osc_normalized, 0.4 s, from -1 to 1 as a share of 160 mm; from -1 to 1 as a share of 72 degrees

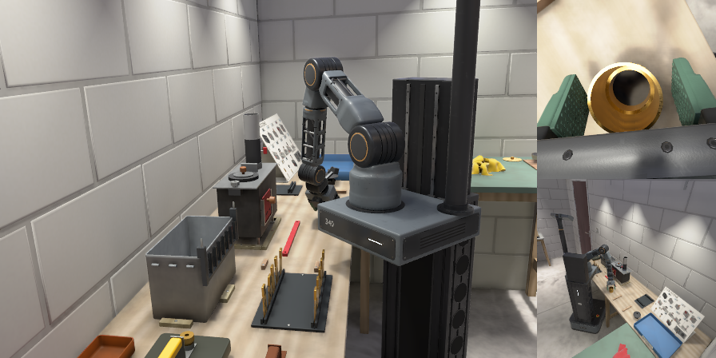R -83 -378 47, -54 -23 -81, -40 92 1, 78. Base. Camera 953 880 594, -51 -82 -26, -84 54 -4

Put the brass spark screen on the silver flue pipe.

[0.000, 0.000, 0.000, 0.000, 0.000, 0.000, 0.10, 0.000, 0.000, 0.000]
